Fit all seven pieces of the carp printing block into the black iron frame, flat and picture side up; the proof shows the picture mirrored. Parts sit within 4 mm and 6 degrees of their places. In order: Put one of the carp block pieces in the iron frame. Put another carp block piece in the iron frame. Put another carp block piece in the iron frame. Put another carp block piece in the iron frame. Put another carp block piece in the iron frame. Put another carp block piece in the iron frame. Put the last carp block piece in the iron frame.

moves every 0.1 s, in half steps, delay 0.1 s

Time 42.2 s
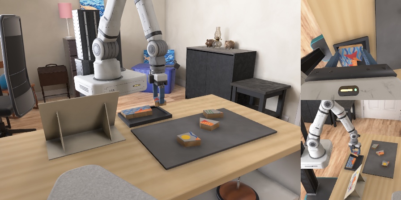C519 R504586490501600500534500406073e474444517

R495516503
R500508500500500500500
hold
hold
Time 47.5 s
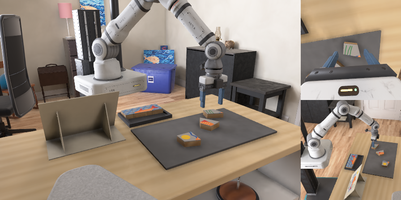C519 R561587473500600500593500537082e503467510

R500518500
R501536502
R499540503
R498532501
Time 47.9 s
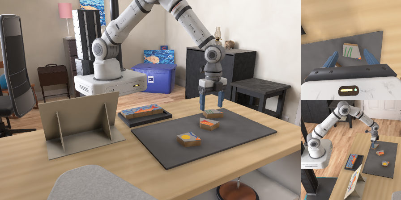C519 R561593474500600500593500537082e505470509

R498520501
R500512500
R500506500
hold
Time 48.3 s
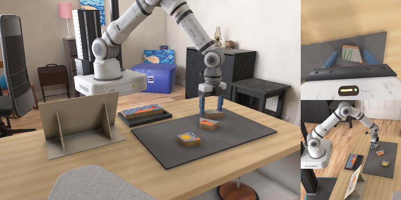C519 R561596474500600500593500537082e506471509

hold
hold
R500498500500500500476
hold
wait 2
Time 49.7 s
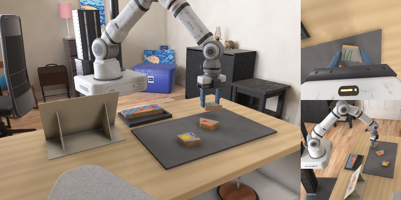C519 R559587474500600500596500527060e503466510

R449490504500574500500
R445496504500580500500
R445498504500582500500
R442500504502582499500
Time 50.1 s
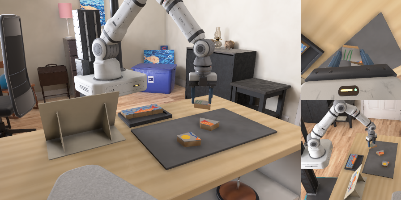C519 R549585474500600500597500475060e497460511

R443500503502584499500
R442500504500584500500
R443500505501584502500
R442498504501584502500
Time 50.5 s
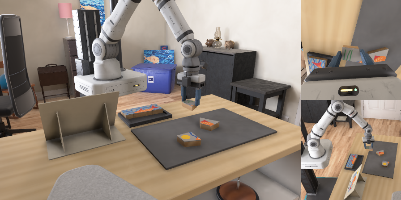C519 R537585475501600500566499425060e491456511

R443500503500584500500
R443500503500582500500
R443500505500582500500
R442498504501584502500
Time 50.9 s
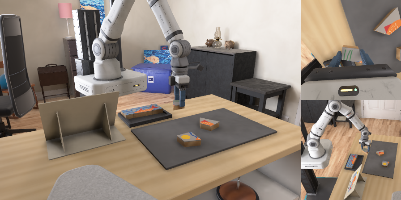C519 R525585476501600500512500401060e485452512

R442498504501584502500
R445500504500584500500
R446502503500580500500
R449504504500574500500
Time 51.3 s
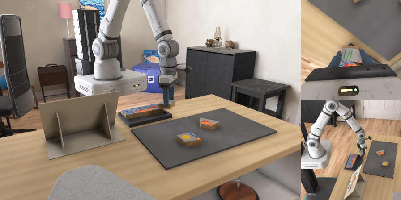C519 R514585477500600500454500411060e479449512

R458508502500560500500
R470516502500544500500
R482522503501526502500
R493520500501512502500
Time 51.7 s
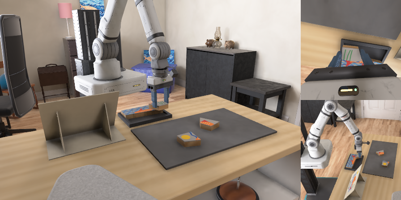C519 R506588477500600500424500435060e476448511

R498512501
R500504500
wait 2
R500500500
R499502498
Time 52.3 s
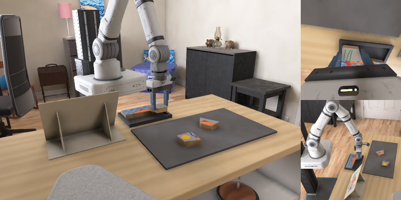C519 R506590477500600500422500438060e477449509

R499506498
R500508500
R498510501
R498510504
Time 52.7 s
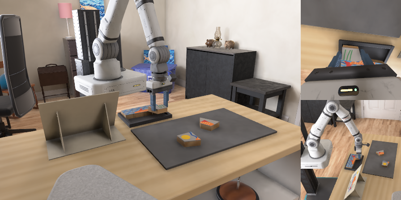C519 R506591477500600500422500438060e478450508

R498510504
R499510503
R499510503
R501510502
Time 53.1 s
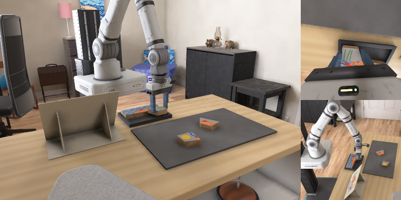C519 R505594478500600500422500438060e479451507

R504510502
R506508501
R507508503
R506508501
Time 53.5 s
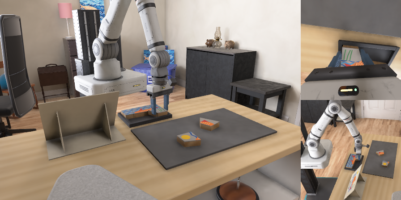C519 R506596478500600500422500438060e481453506

R504506502
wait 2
R500502500
hold
R500502500499500498513
hold
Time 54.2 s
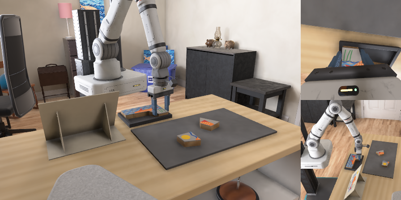C519 R507596478500600500422500438060e481453506

hold
hold
hold
hold
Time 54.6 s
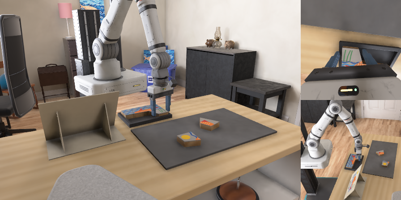C519 R507597478500600499422500438073e481453506

R500490500
R500474500
R502454492500508500500
R507440475500522500500
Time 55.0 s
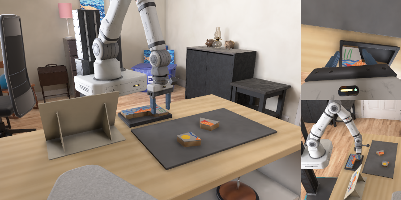C519 R507592478500600499421500439073e479450508

R514444454500540500500
R522462434502558499500
R525482420502572499500
R528494410500580500500
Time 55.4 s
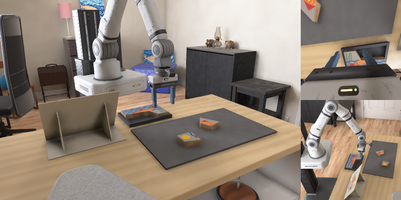C519 R510584468501600500406501466073e475448509

R528500407500582500500
R529500409500584500500
R529500409500584500500
R529500409500582500500
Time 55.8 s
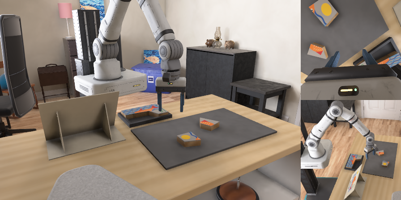C519 R516583449500600500403500525073e478455500

R529500409500582500500
R527500409499584498500
R527502413499580498500
R525504420499574498500
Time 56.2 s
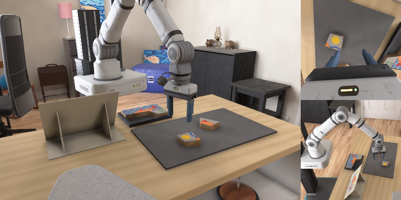C519 R523583428500600500439500579073e482467488

R520512435500560500500
R516522453498544501500
R509522472497526499500
R504512488499512498500
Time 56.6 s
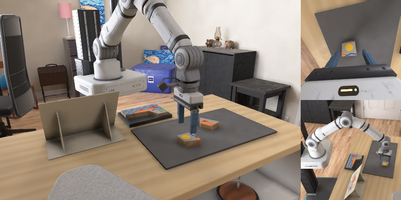C519 R526587417500600500468500595073e484476481

hold
hold
hold
R497516499
R496534498
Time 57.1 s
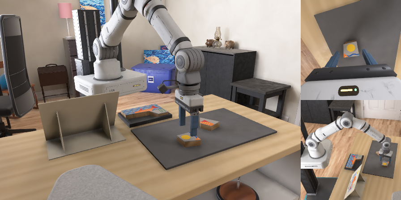C519 R526588417501600500470500595073e484477481

R497540499
R500532500
R500520500
R500512500
